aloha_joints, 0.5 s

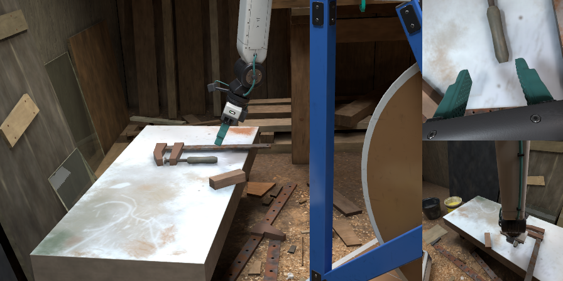R joints -4 93 78 118 20 -157, 839 80 339, 29 32 -90, 70 -71 -3, 56. Camera -409 1083 920, 74 -58 -34, -63 -77 -6
[-0.070, 1.621, 1.354, 2.058, 0.351, -2.736, 0.51]

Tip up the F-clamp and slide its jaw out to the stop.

[-0.053, 1.644, 1.314, 2.088, 0.371, -2.790, 0.51]
